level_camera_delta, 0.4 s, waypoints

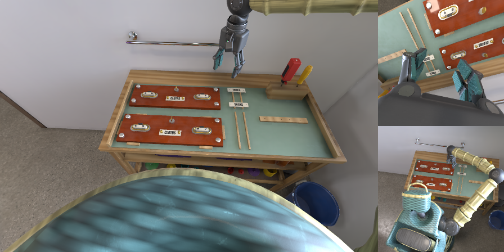R 151 409 563, 0 100 0, -78 0 63, 72. Base. Camera 698, 0 82 57, 100 0 0

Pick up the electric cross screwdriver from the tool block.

R638500551500542499500 B500500500
